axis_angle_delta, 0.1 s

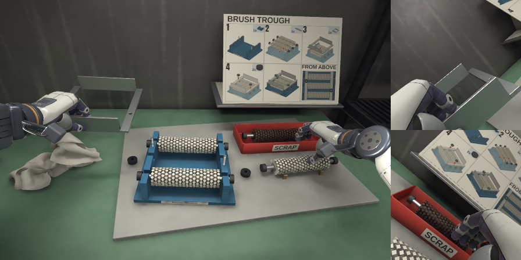R 641 -495 99, 37 12 -92, 88 28 39, 59, tips 15 9 125, 21 83 126, 4 84 126, -13 85 122, -28 86 109. L 530 100 181, 53 -5 -85, -84 9 -53, 1, tips 16 -37 124, 22 -55 125, 3 -51 124, -13 -51 122, -28 -50 108. Base. Camera 77 -231 507, 82 9 -56, 13 -99 4

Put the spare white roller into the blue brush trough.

right position: -0.1 0.1 -0.3; gripper: 6.0; thumb: 0.0 0.0 0.0; index: 0.0 0.0 0.0; middle: 0.0 0.0 0.0; ring: 0.0 0.0 0.0; little: 0.0 0.0 0.0
left position: 0.0 0.0 0.2; rotation: 0.14 -0.99 0.00 0.9; gripper: 0.0; thumb: 0.2 -4.0 -2.2; index: -0.3 2.0 -0.9; middle: 0.2 0.9 -0.6; ring: 0.0 0.0 0.0; little: 0.2 0.3 -0.1
base: 0.0 0.0 0.0
